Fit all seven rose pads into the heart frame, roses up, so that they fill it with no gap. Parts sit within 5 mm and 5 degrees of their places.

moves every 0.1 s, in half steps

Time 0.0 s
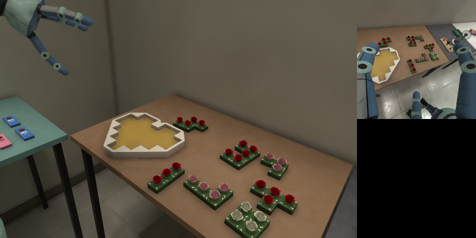C529 R443537408583552522513521403142t500418647i571541647m429541647e425481318

hold
B504499496
B515498484
B529496469
B542493456
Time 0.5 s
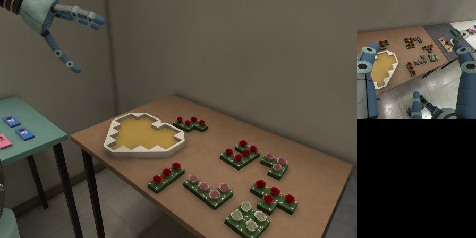C529 R452537413584552517507521402142t500418647i571541647m429541647e428481323

B552491446
B557490440
B557489439
B554489442
B547491449
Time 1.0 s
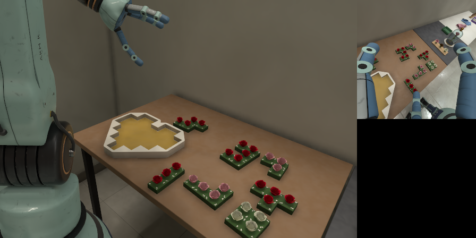C529 R491537430585552498485520403142t500418647i571541647m429541647e446481346

B537494460
B525496473
B511498488
hold
hold
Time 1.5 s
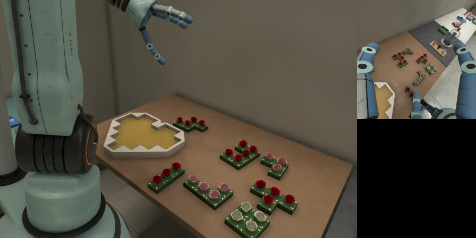C529 R503537432585552492478521405142t500418647i571541647m429541647e455481354

hold
hold
hold
hold
hold
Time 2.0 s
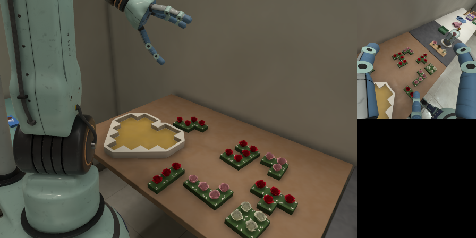C529 R502537432585552492479521405142t500418647i571541647m429541647e455481353

Rt500511500i491495500m509495500
R503502500502502501500t500512500i490494500m510494500
R507506501503504503500t500511500i491495500m509495500
R511512502505508504500t500507499i491495499m509495499
R519518503508512506500t500506500i491495500m509495500
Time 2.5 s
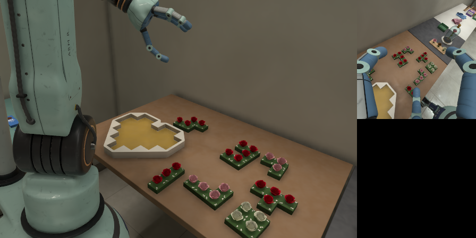C529 R504539432583554490474523406116t500433647i557533647m443533647e454481355

R526526504512516510500t500505500i491495500m509495500
R536536504515522513500t500506500i490494500m510494500
R541544504518528516500t500507500i490494500m510494500
R549550505523534517500t500508500i490494500m510494500
R554556507525538516500t500508500i490494500m510494500
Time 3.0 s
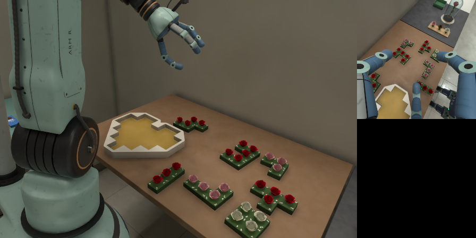C529 R515551433571567480447532421087t500444647i543524647m457524647e455482363

R557558507528538516500t500508500i490494500m510494500
R557558504530538515500t500508500i489494500m511494500
R558560503531540513500t500508500i489494500m511494500
R559560505529542512500t500511500i489494500m511494500
R557560507529540512500t500512500i495497500m505497500
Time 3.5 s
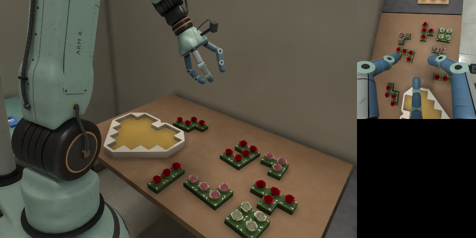C529 R531568434553582477419540458054t500458647i527516647m473516647e461485375

R559560505531540510500t500512500i495497500m505497500
R557558504530542508500t500513500
R557560504530542508500t500507498i489494496m511494496
R557560504530542508500t500504500i499500500m501500500
R557562504530542508500t500502500
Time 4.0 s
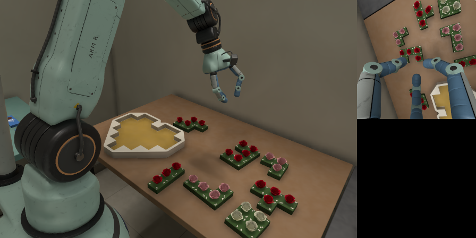C529 R547585436537591484408538505035t500471646i520512646m480512646e472490384

R557560504529542506500
R557562504530542505500
R557562504529542503500i501500500m499500500
R557560504529544503500
R557560504529544503500
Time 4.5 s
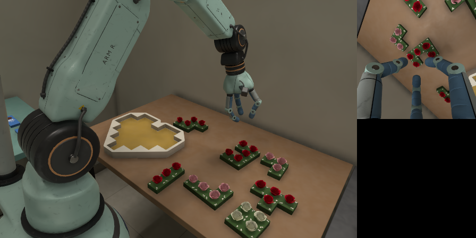C529 R562602437528596497418526551039t500473646i523514647m477514647e486498389

R557562504529544503500
R557562504527542502500
R557560504527542502500
R556560503527544502500
R553560503526542501500
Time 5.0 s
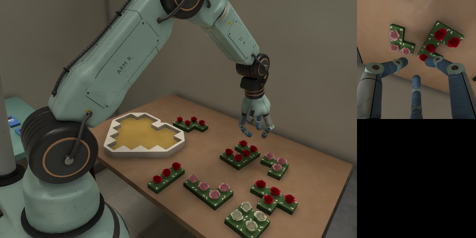C529 R578619438527596510446506584039t500473646i524514647m476514647e500509392

R547554503524538500500
R541546504521534500500
R534538503517528499500
R528534501514524499500
R520522501510516501500
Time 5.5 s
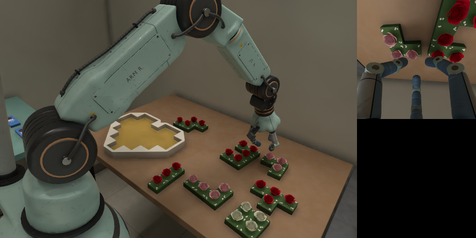C529 R588630439531593518472491595039t500473646i524514647m476514647e509518393

R514514502506510500500
R507508501504506498500
hold
R500500500
hold
hold
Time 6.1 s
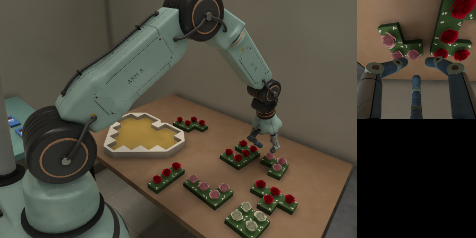C529 R590632439532593519475489596039t500473646i524514647m476514647e510520394

R503500503498500506500
R506502502491500513500
R516512503481500528500
R523520504476500540500
R523534504479498537500
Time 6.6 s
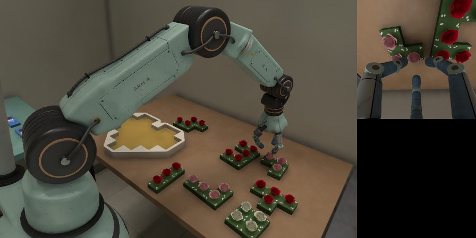C529 R592634440512599508477496597039t500473646i524514647m476514647e517532397

R514542502484498525500
R506542500491500513500
R502534501t500505500i495497500m505497500
R500522500500500500500
R500512500t500505500i495497500m505497500
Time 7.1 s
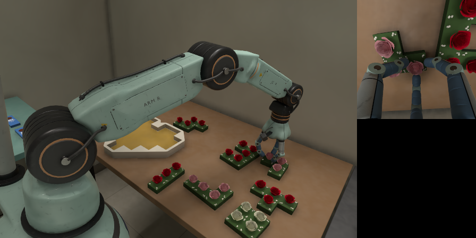C529 R594644440500600500477500597032t500476646i521512647m479512647e524549400

Rt500505500i495497500m505497500
Rt500505500i495497500m505497500
R500500500t500505500i495497500m505497500
Rt500499500i499500500m505497500
Rt500503498i495497497m504497497
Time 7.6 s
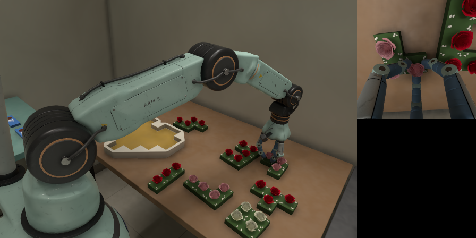C529 R594644440500600500477500597021t500480647i516510648m485509648e524549400

Rt500508496i490494494m509495494
Rt500511495i488492493m510494493
Rm509495495
Ri490493495
hold
Ri490492495
R500494500
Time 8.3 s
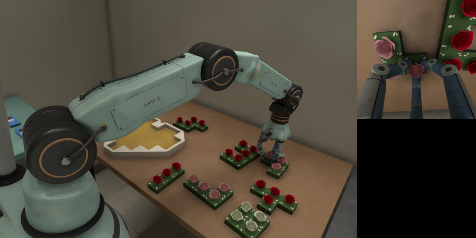C529 R594644440500600500477500597017t500482646i514509646m487507645e524549400

R500482500i490492494m509494495
R500462500t500510496m510494495
R496444502500502500500i489491494
R482442508500506500500
R467450520500512500500
